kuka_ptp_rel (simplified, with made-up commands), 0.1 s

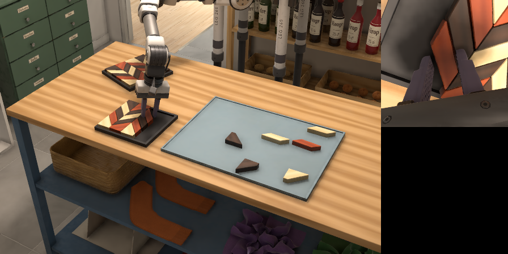R joints 44 100 -105 88 -90 74 -2, 837 -51 35, 13 -13 -98, 70 -69 18, 31. Torso joints 626. Base. Camera 2058 855 1009, -71 -43 -56, -50 86 -2

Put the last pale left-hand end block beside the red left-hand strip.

PTP_REL {A1 0.04, A2 0.18, A3 0.12, A4 0.08, A5 0.14, A6 0.16, A7 -0.02}
GRIP(38.3)
